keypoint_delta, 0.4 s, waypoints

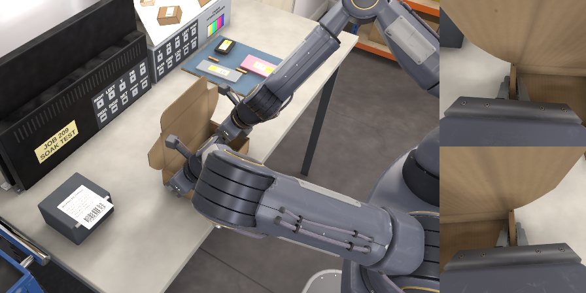R 20 855 828, -47 83 29, 53 1 85, 13. L -91 854 654, -48 82 31, 56 1 83, 14. Base. Camera 875, 2 74 68, 100 -3 0

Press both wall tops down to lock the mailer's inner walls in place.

R503516498497495512493495504 L501518497490494499496495506
